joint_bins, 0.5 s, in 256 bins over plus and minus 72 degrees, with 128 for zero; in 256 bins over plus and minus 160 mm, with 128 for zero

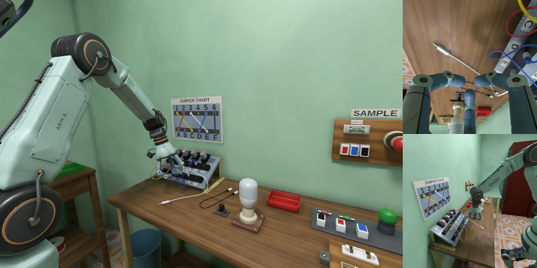R joints -13 14 107 -26 50 50, 447 26 99, 8 -29 -95, 93 -33 18, 18, tips 0 -17 133, 15 8 132, -15 9 133. Torso joints 172. Base. Camera -100 -491 418, 82 55 -19, 55 -84 -5

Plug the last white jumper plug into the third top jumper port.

145 126 144 164 109 48 33 128 128 128 128 128 128 128 128 128 128 128 128 128
